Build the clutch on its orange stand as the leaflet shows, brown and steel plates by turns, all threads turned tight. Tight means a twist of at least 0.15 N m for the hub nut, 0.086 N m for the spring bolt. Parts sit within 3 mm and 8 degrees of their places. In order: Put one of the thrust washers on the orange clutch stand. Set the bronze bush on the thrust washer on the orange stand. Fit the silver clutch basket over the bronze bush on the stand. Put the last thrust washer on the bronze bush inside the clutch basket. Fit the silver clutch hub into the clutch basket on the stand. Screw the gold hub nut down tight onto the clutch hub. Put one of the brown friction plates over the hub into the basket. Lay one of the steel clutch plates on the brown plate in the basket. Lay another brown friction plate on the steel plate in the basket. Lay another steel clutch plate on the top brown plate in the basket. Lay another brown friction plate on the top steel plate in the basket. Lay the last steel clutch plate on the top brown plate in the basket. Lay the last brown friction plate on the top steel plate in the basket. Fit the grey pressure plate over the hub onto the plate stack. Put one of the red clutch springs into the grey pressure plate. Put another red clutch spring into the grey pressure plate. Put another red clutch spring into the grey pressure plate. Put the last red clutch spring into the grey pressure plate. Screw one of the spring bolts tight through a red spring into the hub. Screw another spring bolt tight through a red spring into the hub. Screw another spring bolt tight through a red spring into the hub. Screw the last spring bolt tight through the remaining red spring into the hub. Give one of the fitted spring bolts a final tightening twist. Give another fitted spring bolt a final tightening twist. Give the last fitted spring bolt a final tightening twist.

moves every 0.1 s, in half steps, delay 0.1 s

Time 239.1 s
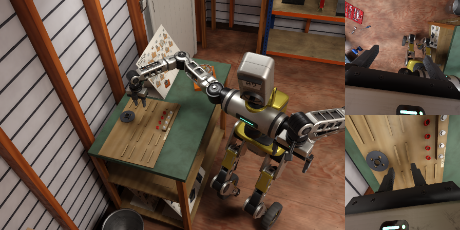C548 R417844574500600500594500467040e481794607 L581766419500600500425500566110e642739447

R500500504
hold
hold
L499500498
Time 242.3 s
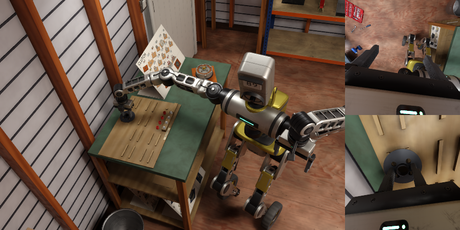C548 R392874585500600500595500468040e462803588 L581766419500600500425500566110e642739447

hold
hold
R500496500
R502478499500498500500
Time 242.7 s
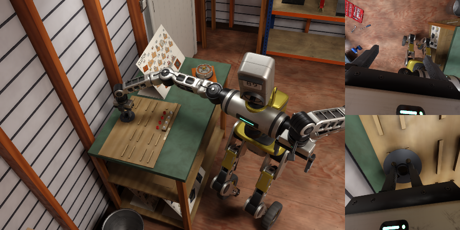C548 R392874585500600501595500468030e462803588 L581766419500600500425500566110e642739447

R504458500500494500500
R517448506500482500500
R533444509500472500500
R545450511498468501500
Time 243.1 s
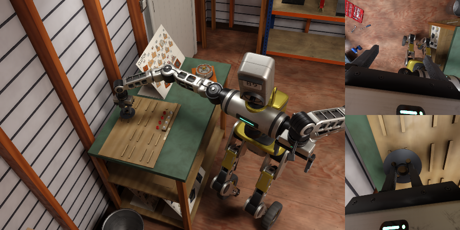C548 R395863586500600501598500480030e467799595 L581766419500600500425500566110e642739447

R555458515499466498500
R559466514499464498500e553482548
R560470516499466498500e556486544
R563474517499466498500e555482540
